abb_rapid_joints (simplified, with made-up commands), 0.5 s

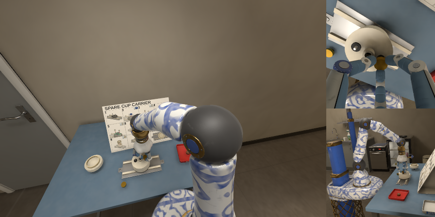R joints -21 10 10 119 -2 50 119, 378 187 95, 0 0 -100, 5 -100 0, 20, tips 0 -17 146, 16 9 146, -16 9 147. Torso joints 490. Base. Camera 26 139 678, 79 -11 -60, -14 -99 0
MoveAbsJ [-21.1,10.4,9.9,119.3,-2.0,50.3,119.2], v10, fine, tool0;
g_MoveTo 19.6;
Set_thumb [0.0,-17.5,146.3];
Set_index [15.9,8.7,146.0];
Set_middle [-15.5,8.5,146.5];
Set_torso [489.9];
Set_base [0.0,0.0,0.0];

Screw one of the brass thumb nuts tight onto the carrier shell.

MoveAbsJ [-26.4,10.3,4.3,119.3,-0.9,50.3,164.6], v50, fine, tool0;
g_MoveTo 22.4;
Set_thumb [0.0,-18.7,146.5];
Set_index [17.5,9.8,145.5];
Set_middle [-16.6,8.6,146.6];
Set_base [0.0,-0.2,0.0];
